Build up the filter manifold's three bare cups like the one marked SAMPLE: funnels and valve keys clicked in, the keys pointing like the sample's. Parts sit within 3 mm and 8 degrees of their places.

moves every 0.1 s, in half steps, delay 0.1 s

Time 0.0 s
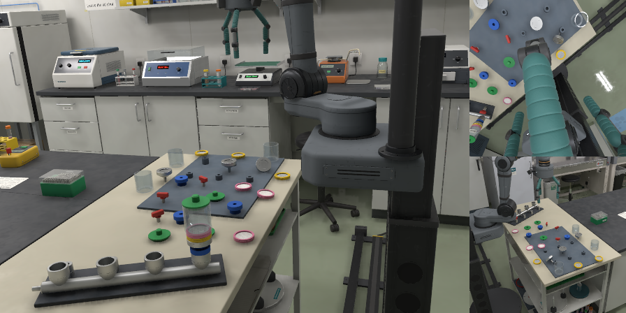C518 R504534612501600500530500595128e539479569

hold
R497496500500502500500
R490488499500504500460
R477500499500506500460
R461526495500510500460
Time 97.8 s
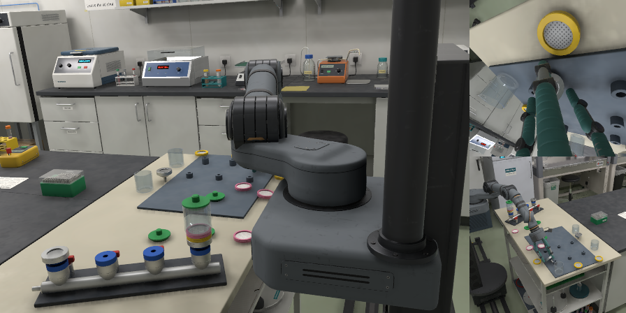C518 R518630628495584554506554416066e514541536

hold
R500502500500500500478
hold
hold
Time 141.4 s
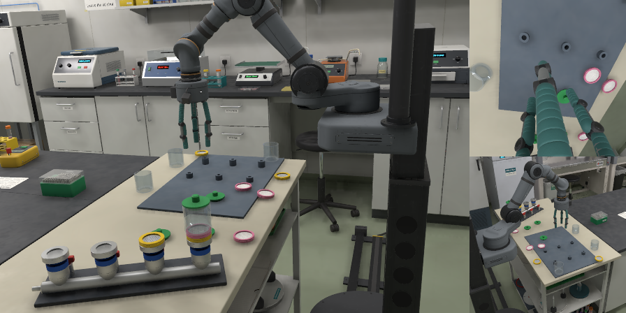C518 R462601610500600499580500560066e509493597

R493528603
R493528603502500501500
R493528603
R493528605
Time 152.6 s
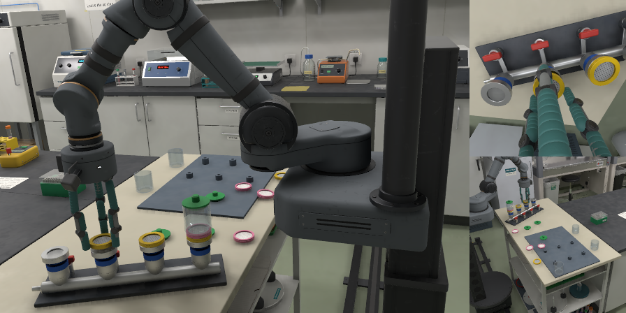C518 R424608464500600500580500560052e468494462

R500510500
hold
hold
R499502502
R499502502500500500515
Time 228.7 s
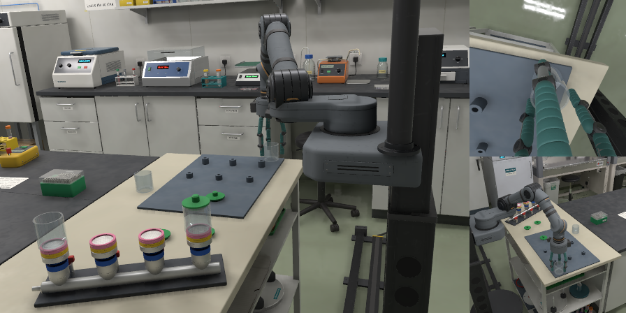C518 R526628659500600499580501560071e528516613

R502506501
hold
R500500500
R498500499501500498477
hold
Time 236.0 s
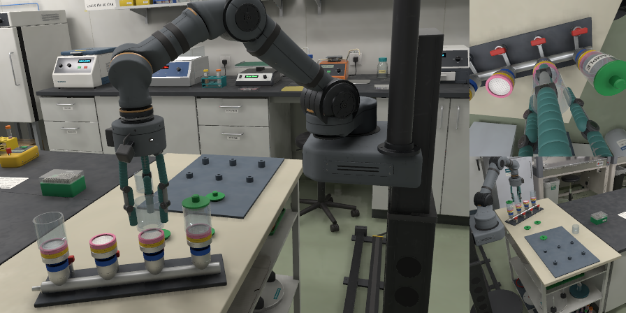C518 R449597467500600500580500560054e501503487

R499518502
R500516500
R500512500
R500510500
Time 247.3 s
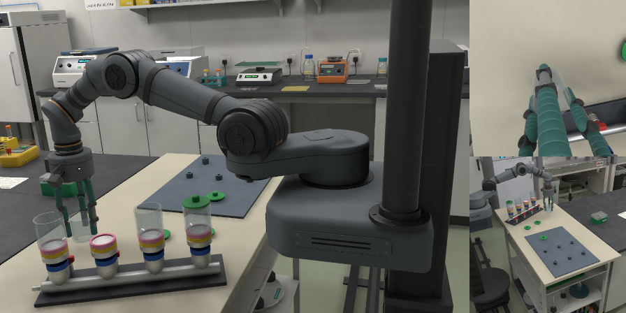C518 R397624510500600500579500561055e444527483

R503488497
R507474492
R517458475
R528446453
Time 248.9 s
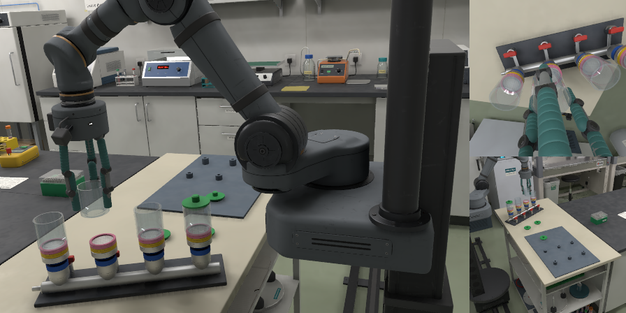C518 R422588466499600501579500561055e474492448

R509540484
R502536494
R501524498
R500514500
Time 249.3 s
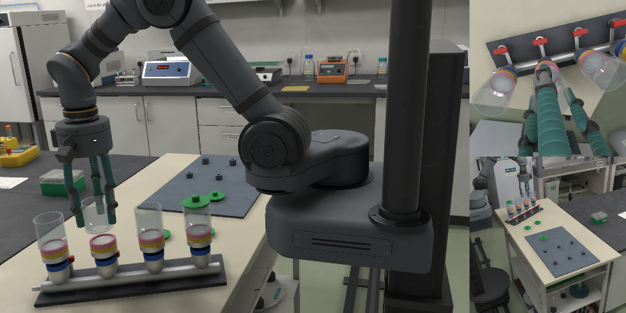C518 R424595463500600500579500561055e474493446

hold
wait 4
R502500501
hold
R500500503
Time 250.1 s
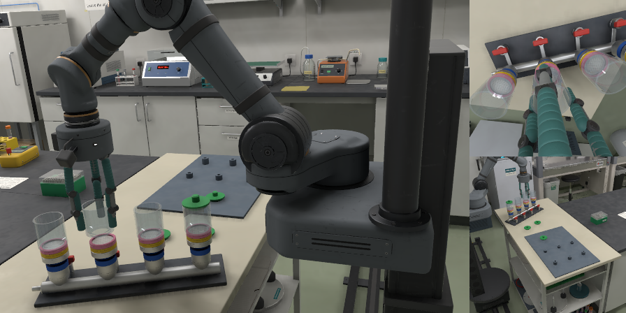C518 R424596463500600500579500561055e473494446

hold
hold
R501506498
R503512500
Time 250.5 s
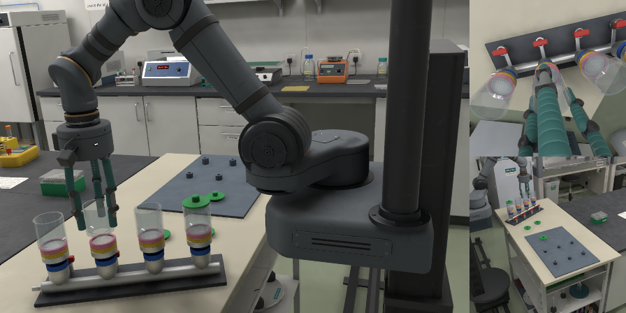C518 R424596464500600500579500561055e473494447

R502516501
R500516500
R500514500
R500512500
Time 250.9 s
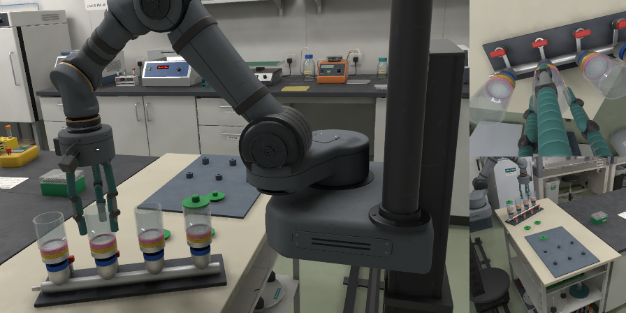C518 R424600464500600500579500561055e472495447

R500510500
R500508500
hold
hold
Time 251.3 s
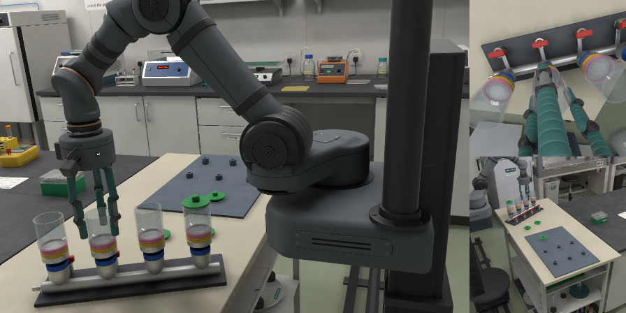C518 R424601464500600500579500561055e471495447

R500500500
R500494500
hold
hold
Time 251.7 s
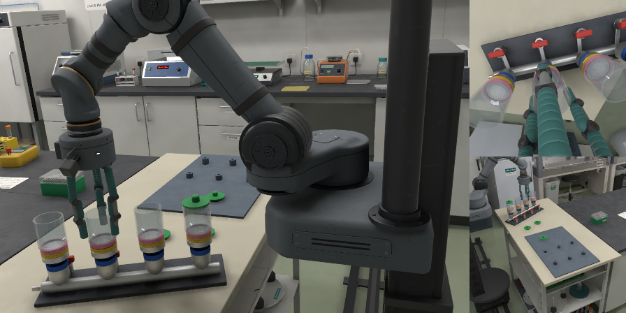C518 R424601464500600500579500561055e472495447

hold
hold
R500502500
R500506500500502500514
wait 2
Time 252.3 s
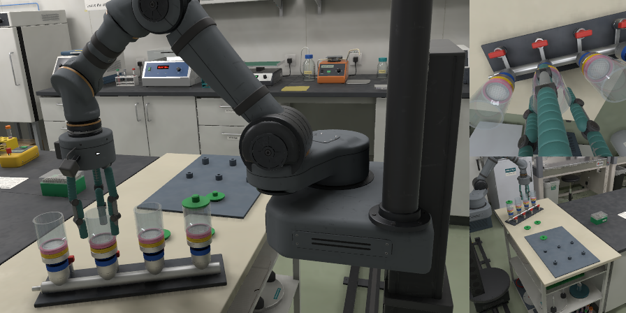C518 R424601464500600500580500560056e471495447

hold
hold
hold
R500486500
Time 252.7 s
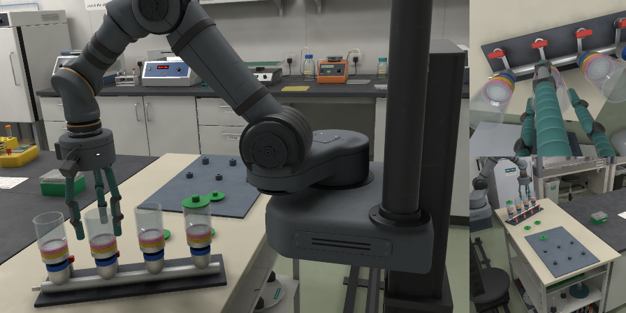C518 R424601464500600500580500560069e471495447

R500468500
R500446500
R502432504e524484494
R508442518
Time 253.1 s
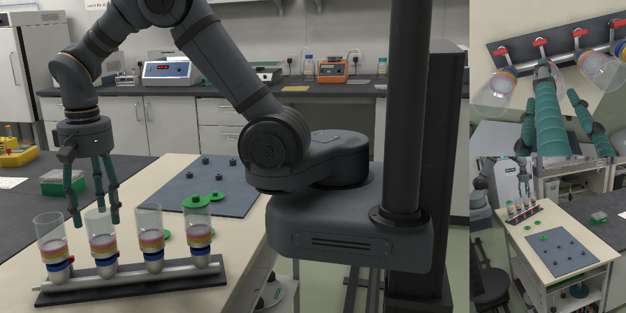C518 R424593464500600501580500560069e474493446

R518460537498500499487
R530484566
R540504588
R545516598
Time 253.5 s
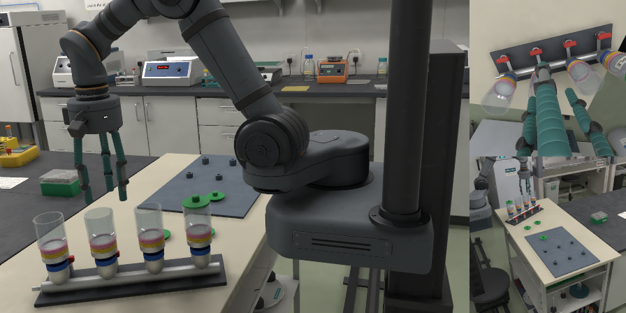C518 R429586474500600500580500560059e479490449

R546520599
R546524599
R545526598
R545526598
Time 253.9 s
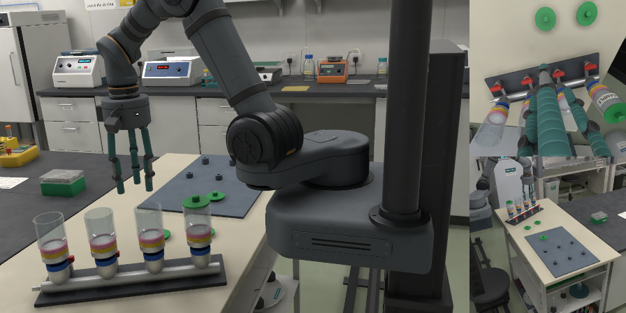C518 R439590495500600499580501560056e480489461

R546528599
R546528596
R546530596
R543530596503500500500e505524561
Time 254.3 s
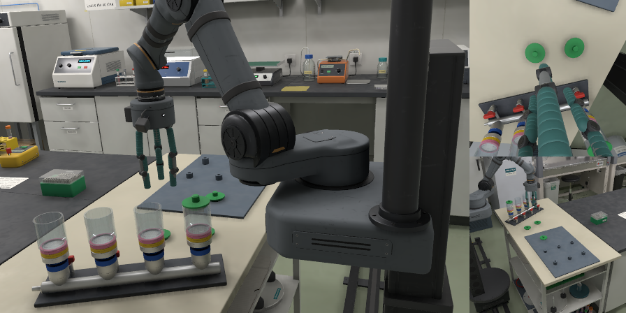C518 R449596516500600499580501560056e481492475

R545530598
R546530596
R545532598
R545534598
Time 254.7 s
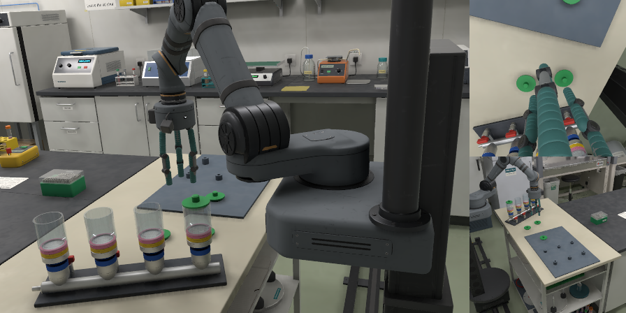C518 R459603536500600499580500560056e482497490

R545534595
R545534595
R543536594
R540540588
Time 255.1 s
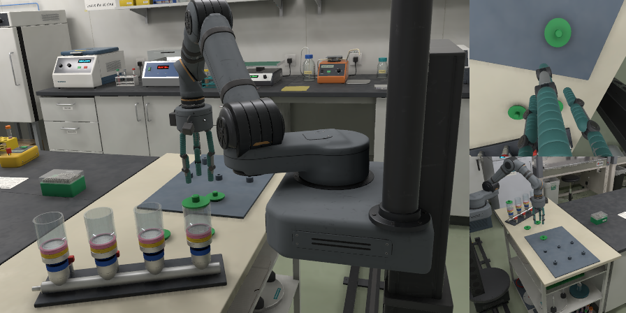C518 R470612559500600499580500560056e485506512

R537542580
R527544558
R518544537
R507534517
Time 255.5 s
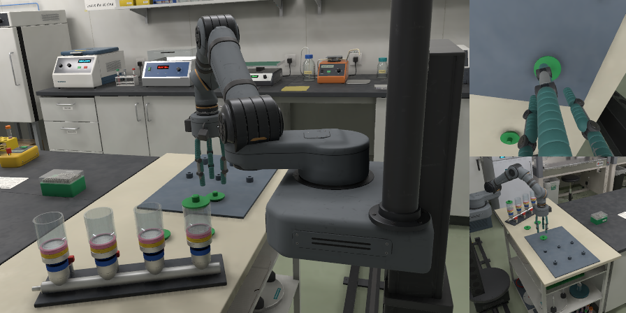C518 R477620572500600499580500560056e488513523

R500522506
R498512499
R498504499
hold
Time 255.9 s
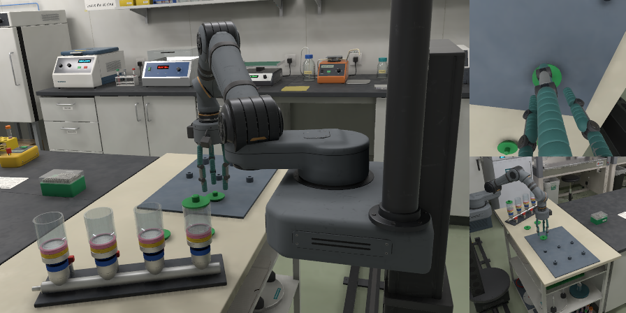C518 R477625573500600500580500560056e488517526

hold
R499508502500500500475
R500516503
R500522503
R500524500
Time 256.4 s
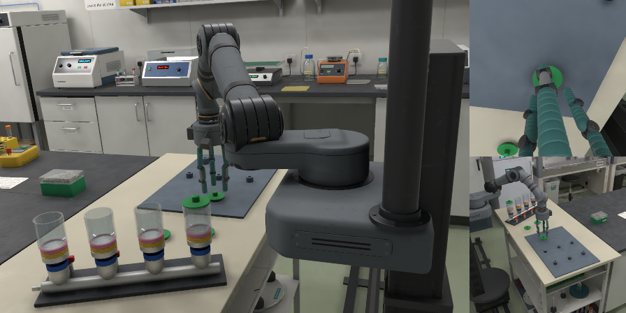C518 R477626574500600500580500560052e488518527

R500518500
R500512500
hold
hold
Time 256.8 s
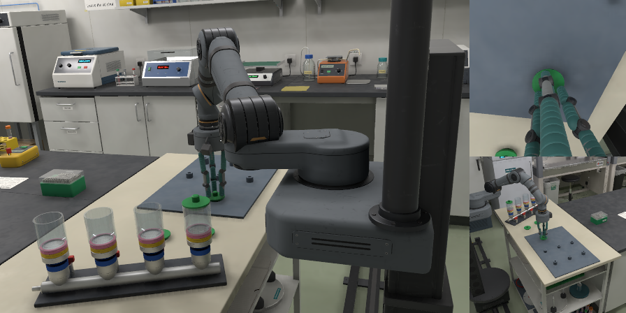C518 R477630574500600500580500560031e488520528

hold
R500500500500500500477
hold
hold
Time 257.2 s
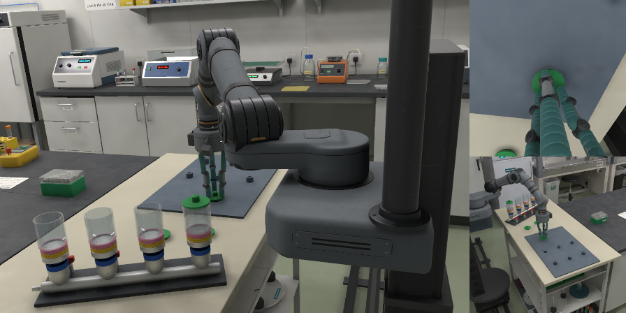C518 R477630574500600500580500560025e488520528

hold
hold
hold
hold
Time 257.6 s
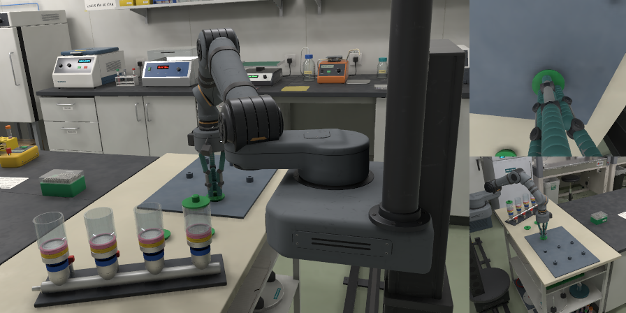C518 R477630574500600500580500560015e488520528

hold
hold
hold
R500490500
R498478499
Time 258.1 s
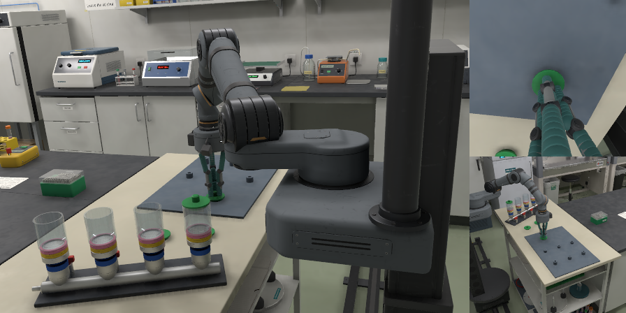C518 R477630574500600500580500560014e488520528

R491466486
R484464473
R482472471
R486484480e493494475
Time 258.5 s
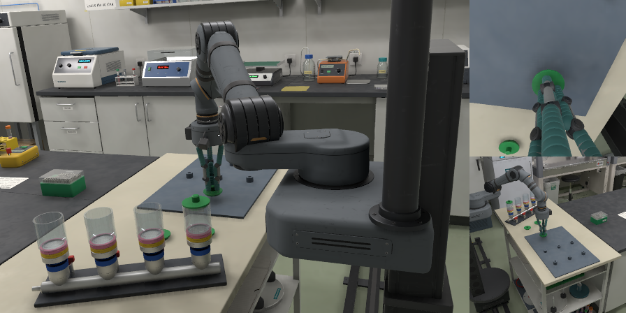C518 R475624571500600500580500560014e487516524

R492492491e496498486
hold
hold
hold
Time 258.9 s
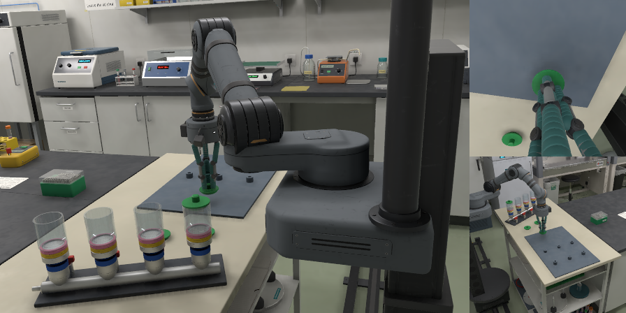C518 R473622568500600500580500560014e486514521

R497490495
R491476486
R476464463
R460460439
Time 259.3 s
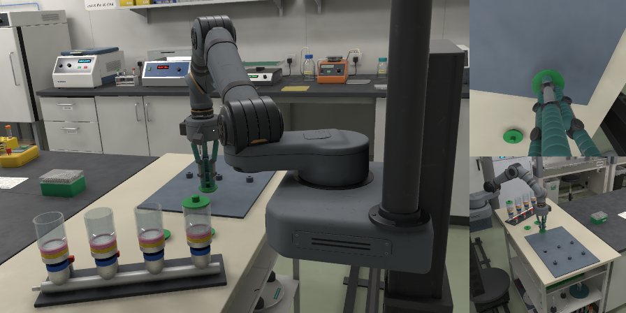C518 R472618566500600500580500560014e485511517

R448458423
R445460417
R442460415
R442462415
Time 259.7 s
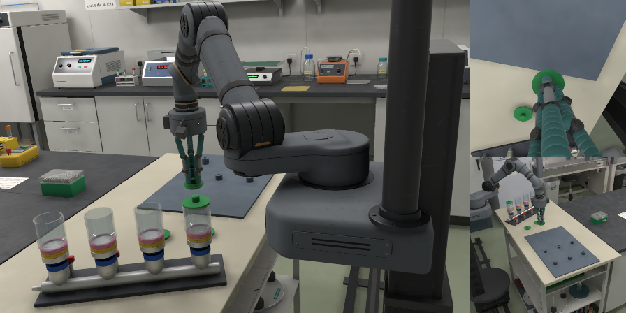C518 R462611552500600501580500560014e482505506

R443462413
R443464413
R442464415
R442464415
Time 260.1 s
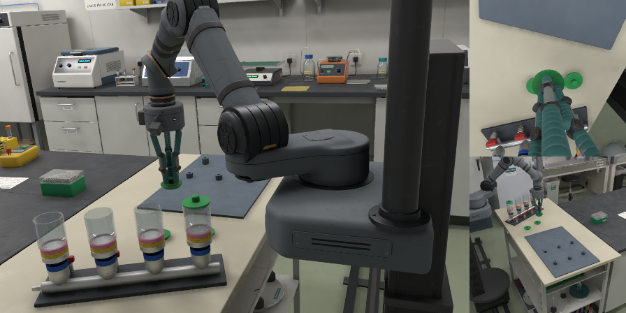C518 R449602534500600501580500560014e477499490

R442464415
R442464412
R443464413
R440466413e485498444
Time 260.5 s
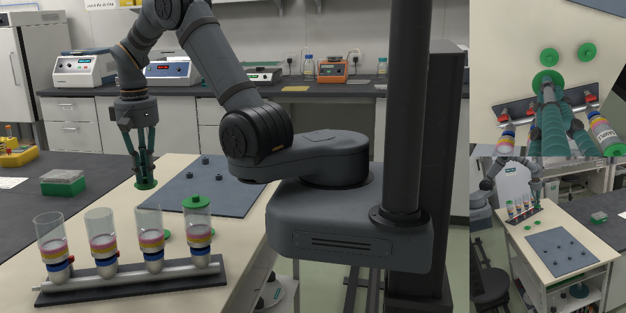C518 R435593513500600500580499560014e473494474

R442466415e484502449
R443466413
R442466415
R442468415
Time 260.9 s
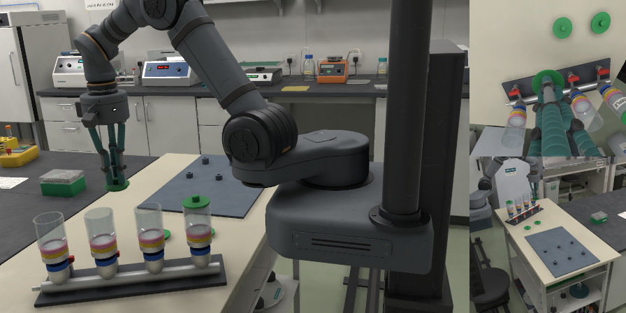C518 R424587497500600501580499560014e471494465

R440472410
R440472410
R445478420
R450484427
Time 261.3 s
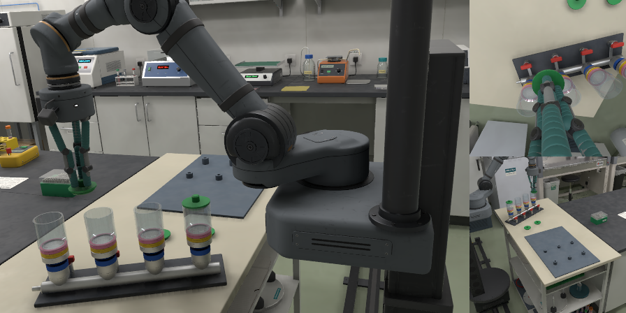C518 R411580478501600501580499560014e465496457

R456492435
R462502446
R476516463
R486526483
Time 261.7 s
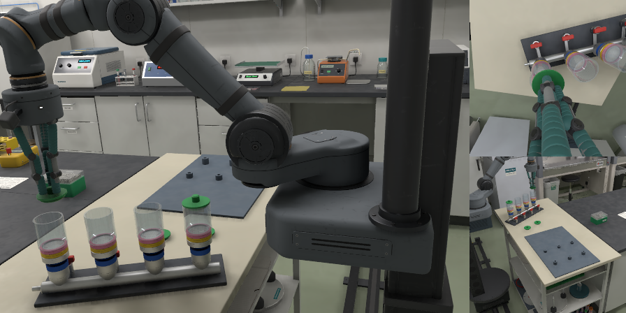C518 R401578464501600501580499560014e458500451

R494522495
R498514499499500502500
R502508501
hold
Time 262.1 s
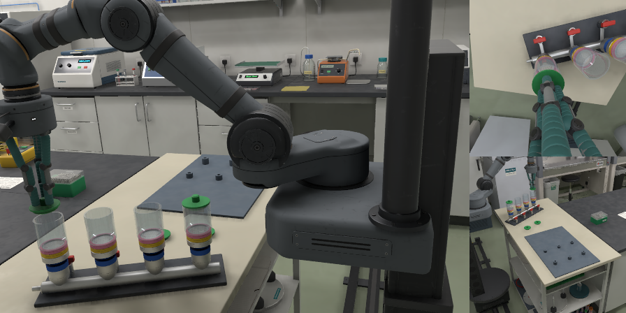C518 R399583461500600500580500560014e457502450

hold
hold
R501506498
R501512498
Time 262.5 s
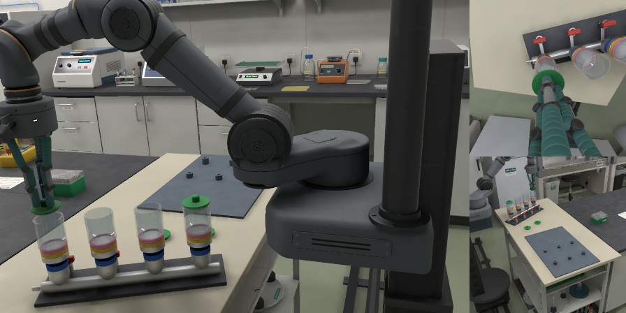C518 R399583461500600500580500560014e457502450

R501516498
R500516500
R500514500
R499512502
